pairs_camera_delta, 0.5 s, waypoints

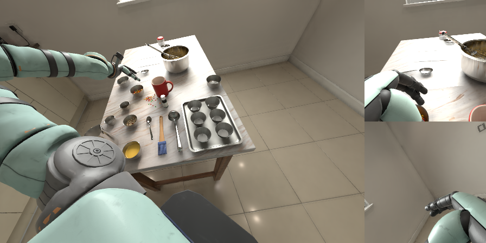R 194 -215 142, -32 -55 77, 93 -32 17, 81, tips 13 -10 103, 18 89 104, 3 90 105. L -236 -232 619, 65 21 73, 48 64 -60, 58, tips 12 -1 105, 16 -79 106, 4 -64 102. Head 38 43. Camera 1271, -14 -58 -80

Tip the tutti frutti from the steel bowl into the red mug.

R: position x=+0 y=+0 z=+0 | L: position x=+0 y=+0 z=+0 rotation rx=+0.1 ry=+0.2 rz=+0.0 grip=+2 thumb thumb_x=+0 thumb_y=+11 thumb_z=-2 index index_x=-3 index_y=-10 index_z=-2 middle middle_x=+2 middle_y=+29 middle_z=-39
